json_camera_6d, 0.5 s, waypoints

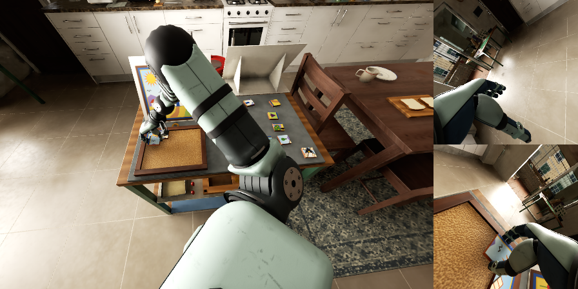R -279 -21 642, 1 58 82, -100 7 -4, 45, tips 13 10 104, 20 68 105, 6 68 105, -8 36 46. L -547 292 179, -1 57 82, 88 39 -27, 81, tips 13 10 103, 18 -89 104, 3 -89 105, -11 -90 102. Base. Head -53 55. Camera 576, 0 -57 -82
{"right": {"position": [-0.279, -0.021, 0.642], "rotation": [0.075, 0.813, -0.578, -0.997, 0.065, -0.037], "gripper": 0.045, "thumb": [0.013, 0.010, 0.104], "index": [0.020, 0.068, 0.105], "middle": [0.006, 0.068, 0.105], "ring": [-0.008, 0.036, 0.046]}, "left": {"position": [-0.547, 0.292, 0.179], "rotation": [0.469, -0.721, 0.510, 0.883, 0.387, -0.265], "gripper": 0.081, "thumb": [0.013, 0.010, 0.103], "index": [0.018, -0.089, 0.104], "middle": [0.003, -0.089, 0.105], "ring": [-0.011, -0.090, 0.102]}, "base": [0.000, 0.000, 0.000], "head": [-0.930, 0.960]}

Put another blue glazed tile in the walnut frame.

{"right": {"position": [-0.285, -0.015, 0.645], "rotation": [0.103, 0.811, -0.576, -0.995, 0.085, -0.060], "gripper": 0.031, "thumb": [0.013, 0.024, 0.103], "index": [0.019, 0.062, 0.104], "middle": [0.005, 0.061, 0.103], "ring": [-0.008, 0.036, 0.047]}, "left": {"position": [-0.547, 0.291, 0.179], "rotation": [0.469, -0.721, 0.510, 0.883, 0.387, -0.265], "gripper": 0.081, "thumb": [0.013, 0.010, 0.103], "index": [0.018, -0.089, 0.104], "middle": [0.003, -0.089, 0.105], "ring": [-0.011, -0.090, 0.102]}, "base": [0.000, 0.000, 0.000], "head": [-0.927, 0.960]}
